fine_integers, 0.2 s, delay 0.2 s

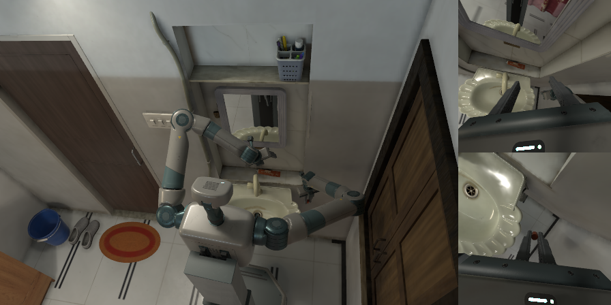R 540 -340 883, 0 0 -100, 49 -87 0, 17. L 529 -112 1303, 50 -20 -84, 32 -86 39, 80. Base. Camera -476 -379 2827, 54 25 -80, 24 -96 -14
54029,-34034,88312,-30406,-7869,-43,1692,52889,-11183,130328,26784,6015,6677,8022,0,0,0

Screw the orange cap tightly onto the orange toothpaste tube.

54063,-34032,88318,-30361,-7998,-40,1199,54342,-11045,123169,26051,10682,5150,8022,-6,25,-4
